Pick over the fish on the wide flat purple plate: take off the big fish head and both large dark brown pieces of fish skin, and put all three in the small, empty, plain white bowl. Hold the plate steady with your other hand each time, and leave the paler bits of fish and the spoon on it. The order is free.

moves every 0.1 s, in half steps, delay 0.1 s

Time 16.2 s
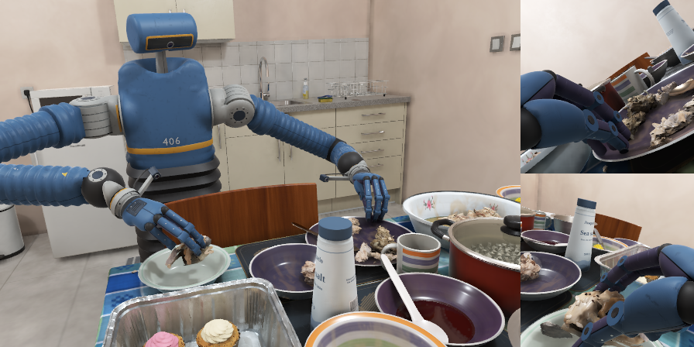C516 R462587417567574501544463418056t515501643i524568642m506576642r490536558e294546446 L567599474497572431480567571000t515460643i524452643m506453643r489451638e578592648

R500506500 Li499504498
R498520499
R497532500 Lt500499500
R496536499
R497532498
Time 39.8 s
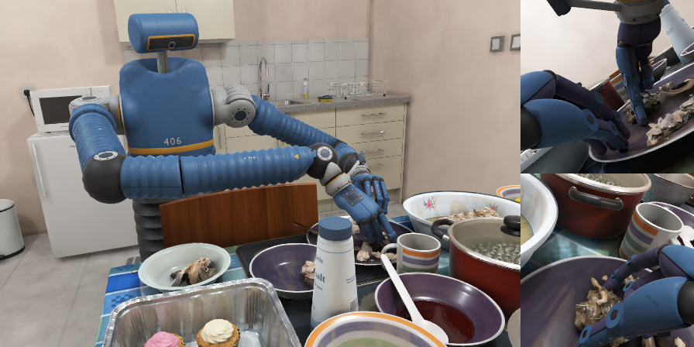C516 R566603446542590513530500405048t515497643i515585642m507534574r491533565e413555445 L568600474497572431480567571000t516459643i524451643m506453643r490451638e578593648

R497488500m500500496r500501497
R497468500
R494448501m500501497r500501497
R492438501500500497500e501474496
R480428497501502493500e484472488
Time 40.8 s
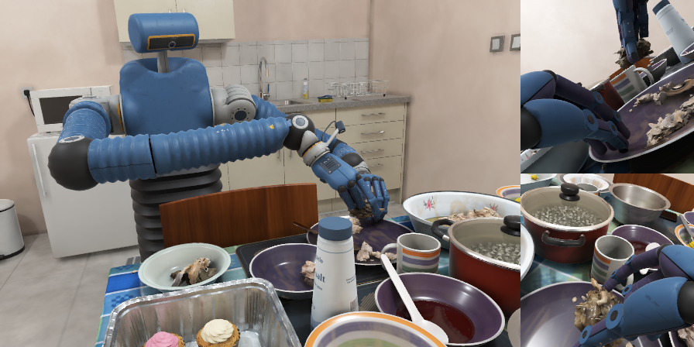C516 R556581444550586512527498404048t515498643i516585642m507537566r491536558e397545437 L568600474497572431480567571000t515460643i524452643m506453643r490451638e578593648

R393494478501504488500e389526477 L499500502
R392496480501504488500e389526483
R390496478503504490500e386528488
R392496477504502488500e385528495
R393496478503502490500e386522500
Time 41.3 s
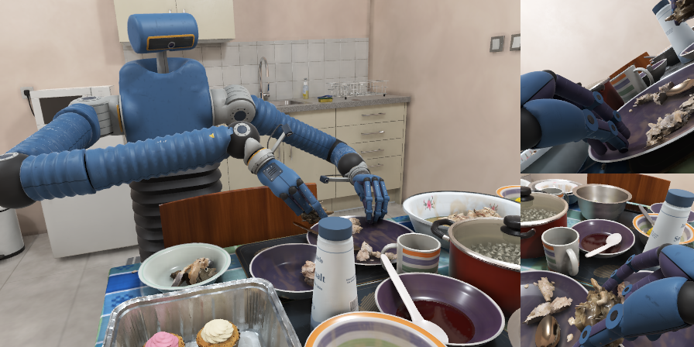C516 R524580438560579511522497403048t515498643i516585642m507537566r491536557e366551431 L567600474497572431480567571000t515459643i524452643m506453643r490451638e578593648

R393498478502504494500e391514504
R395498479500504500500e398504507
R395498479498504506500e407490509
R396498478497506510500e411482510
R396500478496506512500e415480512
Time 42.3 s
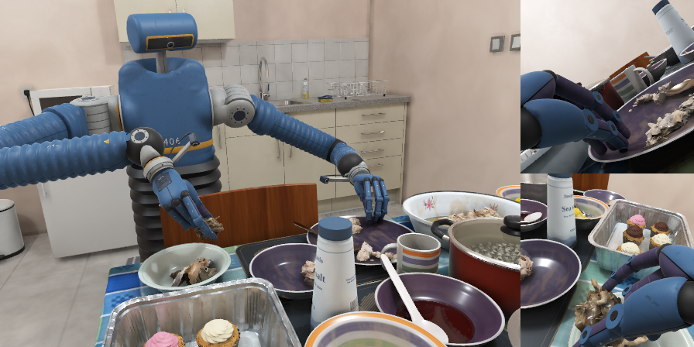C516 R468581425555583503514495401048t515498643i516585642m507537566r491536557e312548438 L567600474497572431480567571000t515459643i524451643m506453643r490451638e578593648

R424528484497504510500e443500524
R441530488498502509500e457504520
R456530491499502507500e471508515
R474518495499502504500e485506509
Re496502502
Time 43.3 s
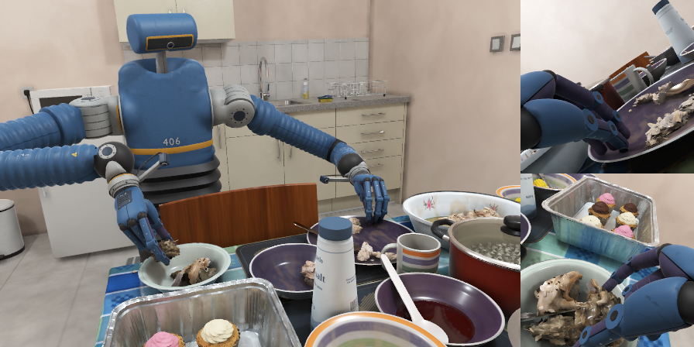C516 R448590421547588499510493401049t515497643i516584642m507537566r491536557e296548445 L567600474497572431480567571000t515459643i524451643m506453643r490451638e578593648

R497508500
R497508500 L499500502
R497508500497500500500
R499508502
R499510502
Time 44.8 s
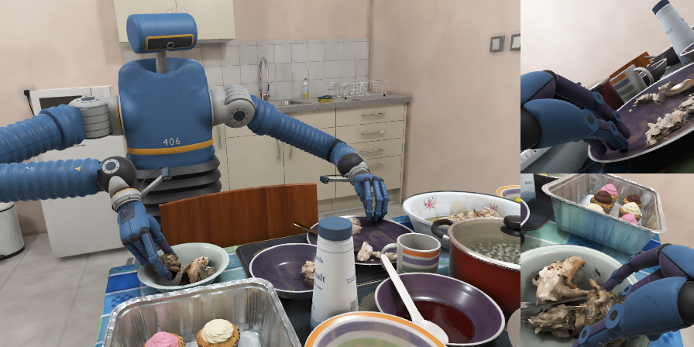C516 R448598421547588498510492401048t516497643i516584642m507537566r491536557e296553446 L568600474497572431480567571000t516459643i524451643m506453643r490451638e578593648

hold
hold
R497496500
hold
Rt500504501i500493500 L499498502
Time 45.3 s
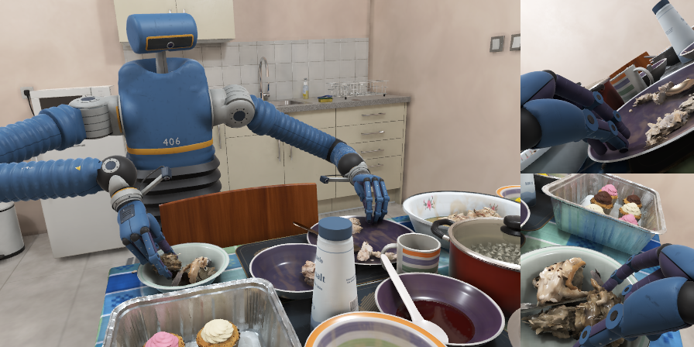C516 R448598421547588498510492401049t515497643i516584642m507537566r491536557e296553446 L568600474497572431480567571000t516459643i524451643m506453643r490451638e578593648

R499494502t500501500i500498500 L499484502
R499488502t500499500i500501500 L499470502
R497476500 L498458503t500497500i499505498m500502499
R496468502t500499503 L499454504t500495500i499506498m500503499
R494460501t500499502i500501500 L502454507
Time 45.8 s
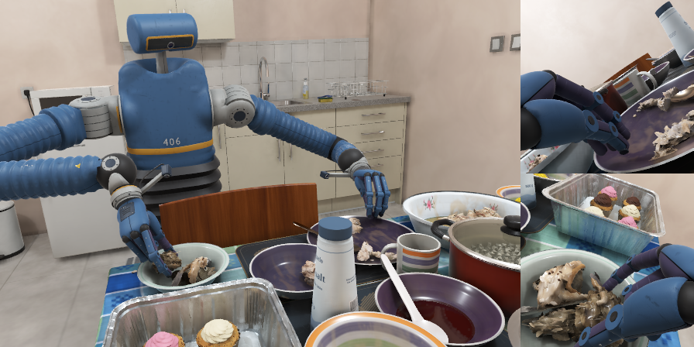C516 R448596421547588498510492401051t515495643i515586642m507537566r491536557e296552445 L568596474497573431480567571000t515461643i524452643m506454642r490451637e579590648

R492452501501500498500t500499499i500503500e496476499 L504454511
R480442500503500492500t500490496i500509500m500498505r500498505e475474509 L508448519t500494500
R465434496507500485500t500487497i500512500m500497509r500496508e452480523 L515438527t500494499
R451428492509500479500t500485497i500513500m500498510r500496508e433484537 L520432533t500498499i499503498m500501499
R443420492510500475500m500500508r500499507e423482547 L523430536t500498499
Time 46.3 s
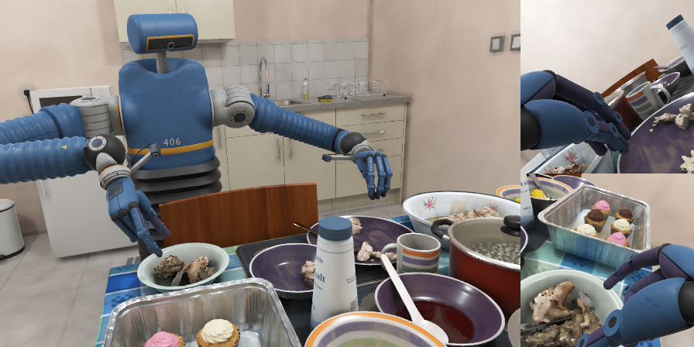C516 R444583421552586500510494401062t515488643i515594642m507535570r491534562e290546448 L570583478497572431479567571000t515461643i524453643m506454643r490451637e582581651

R443420492510498475500t500495499m500500506r500499505e424482550 L521436534t500499500i499502499
R448428492508498476500e433484547 L518444532
R459444494506500482500t500501500r500499502 L514456524i499503499
R472460496504500488500t500501500m500500501 L511468516t500498500
R486478499503500492500 L504482508t500497500
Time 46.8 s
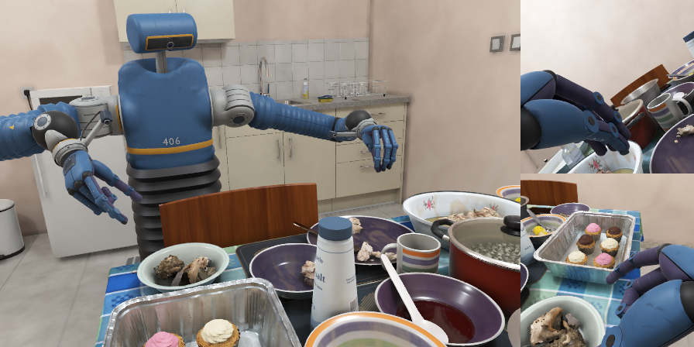C516 R432563419568573506510500400075t515479641i515603642m507534580r491531570e272541460 L576568486497572431480567571000t515462643i524453643m506454642r490451637e582571659

R493492499 Lt500498500
R497498500
hold
hold
hold
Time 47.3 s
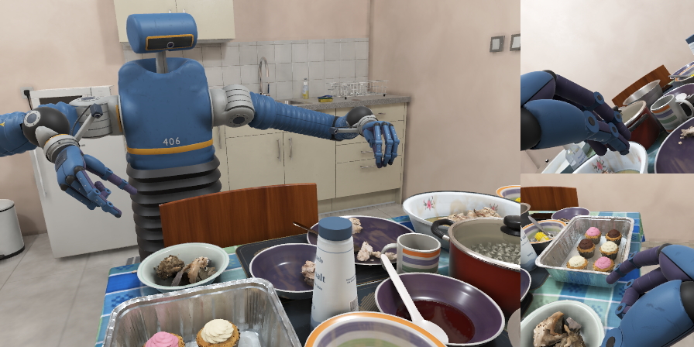C516 R430560418571570507510501400074t515480641i515603642m507534580r491531570e270541462 L577566487497573431480567571000t515462643i524453643m506454642r490451637e582570659

hold
hold
hold
hold
hold
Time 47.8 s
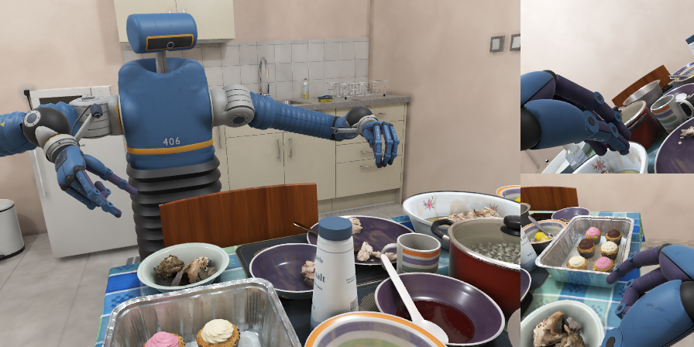C516 R430561418571570507510501400074t515480641i515603642m507534580r491531570e270541462 L577566487497573431480567571000t515462643i524453643m506454642r490451637e582570659

hold
hold
hold
Lt499498499
hold
Lm500501500
Lt499500500i500502499
Lt500501500m500501500
hold
Lt500499499i499502499
hold
hold
Lt499501499i499502499m500500499
hold
hold
Lt499501500
hold
hold
Lt500499499i499503499
Lm500501500
hold
Lt499502500
Li499502499
hold
Lt500499499i499503499
hold
hold
Lt499501500i500502499
Lt499502500
hold
Lt499499499i499502499
Li499503499
hold
Lt500501499i499502499
hold
hold
hold
hold
hold
hold
hold
hold
hold
hold
Lt499502499
Li500502499
hold
hold
Lm499501500
hold
hold
hold
hold
Lm501501499
hold
hold
Li499503499
hold
hold
hold
hold
hold
hold
hold
hold
hold
hold
hold
hold
hold
hold
hold
hold
hold
hold
hold
hold
hold
hold
Lm499501500
hold
hold
hold
hold
Lm501501499
hold
hold
hold
Lt500502499
hold
hold
hold
hold
hold
hold
hold
hold
Lt499503499
hold
hold
hold
hold
hold
hold
hold
hold
hold
hold
hold
hold
hold
hold
hold
hold
hold
hold
Lm500502499
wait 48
done
